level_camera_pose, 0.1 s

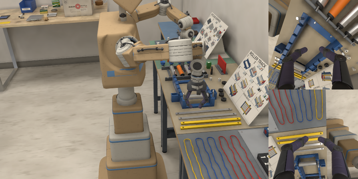R 263 810 1204, 0 100 0, -99 0 11, 27, tips 0 -22 146, 0 21 147. L 308 868 1736, 1 99 -16, 73 10 68, 33, tips 0 25 146, 0 -25 146. Base. Camera 995, -3 50 86, 100 5 0
R566703551500600500401500511027t500500500i500500500 L577717684501599484573510568033t500500500i500500500 B500500500

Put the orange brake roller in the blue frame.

R566702551500600500401500511027 L575717699500600490587505549034
